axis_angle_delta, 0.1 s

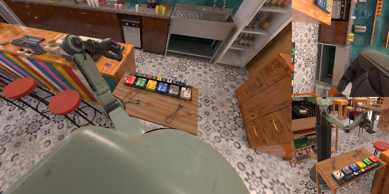R 435 498 442, 58 -58 -57, 71 70 0, 1, tips 21 38 129, 25 62 132, 8 54 76, -13 52 67. Base. Head 38 57. Camera 86 44 817, 44 33 -84, 61 -79 0

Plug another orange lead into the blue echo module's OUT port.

position: 0.9 -2.3 0.3; rotation: -0.01 0.00 1.00 2.5; gripper: 0.0; thumb: 0.0 0.8 -0.4; index: 0.2 -0.9 -0.6; middle: 0.0 -0.1 0.1; ring: 0.0 0.0 0.0
base: 0.0 0.0 0.0
head: -0.1 0.0
